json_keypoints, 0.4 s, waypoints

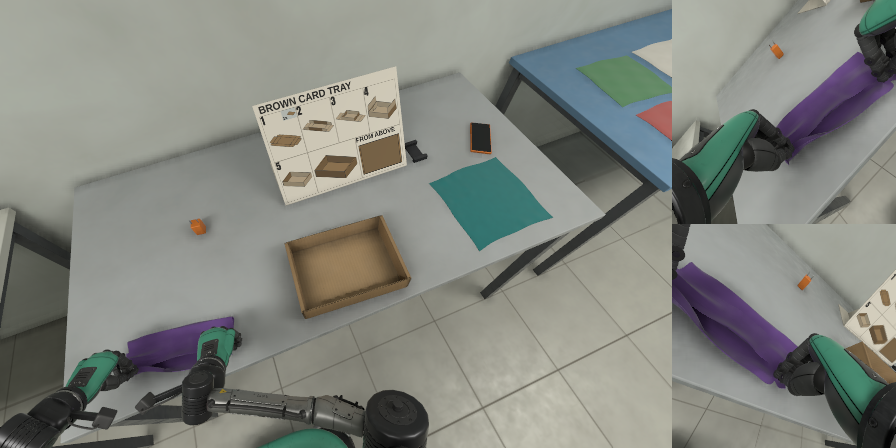R 441 -73 814, 4 0 -100, 100 -8 4, 0, tips 13 49 122, 21 48 125, 4 49 125, -13 47 122, -28 49 109. L 463 127 839, 3 -1 -100, -96 28 -3, 0, tips 15 -46 124, 22 -51 126, 4 -48 125, -13 -47 121, -28 -49 109. Base. Camera 220 -313 1601, 49 -15 -86, -35 -94 -4
{"right": {"points": [436.7, -72.4, 934.3, 431.0, -72.1, 814.0, 451.0, -73.7, 814.7], "thumb": [12.8, 48.7, 122.1], "index": [21.5, 47.8, 124.7], "middle": [3.9, 49.1, 124.5], "ring": [-12.9, 47.3, 121.6], "little": [-27.6, 48.6, 108.8]}, "left": {"points": [460.0, 128.8, 959.3, 453.6, 130.1, 839.1, 472.8, 124.5, 839.7], "thumb": [15.3, -46.1, 123.6], "index": [22.0, -50.8, 125.8], "middle": [3.6, -48.0, 125.3], "ring": [-12.9, -47.3, 121.2], "little": [-27.8, -48.8, 108.8]}, "base": [0.0, 0.0, 0.000]}

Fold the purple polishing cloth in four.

{"right": {"points": [438.4, -73.0, 943.8, 432.3, -73.0, 823.6, 452.2, -74.5, 824.2], "thumb": [20.7, 83.7, 99.0], "index": [18.7, 25.6, 112.9], "middle": [4.7, 38.7, 118.6], "ring": [-12.8, 48.0, 121.6], "little": [-27.5, 48.5, 108.7]}, "left": {"points": [460.4, 128.7, 959.3, 453.9, 130.1, 839.0, 473.1, 124.4, 839.6], "thumb": [21.4, -85.6, 97.8], "index": [18.0, -25.1, 111.9], "middle": [5.8, -35.1, 117.9], "ring": [-12.8, -47.4, 121.6], "little": [-27.7, -49.4, 108.8]}, "base": [-0.1, 0.4, 0.000]}
